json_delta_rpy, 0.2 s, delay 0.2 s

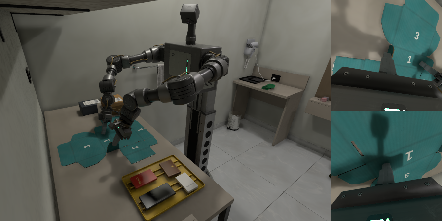R 635 -96 18, 35 24 -91, 1 97 25, 0. L 634 120 67, 38 -24 -89, 5 -96 28, 0. Base. Camera 866 903 633, -52 -74 -43, -82 57 2

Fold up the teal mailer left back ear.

{"left": {"position": {"x": -0.1, "y": -20.8, "z": -21.6}, "rotation": {"roll": 0.4, "pitch": 0.0, "yaw": -0.4}}}
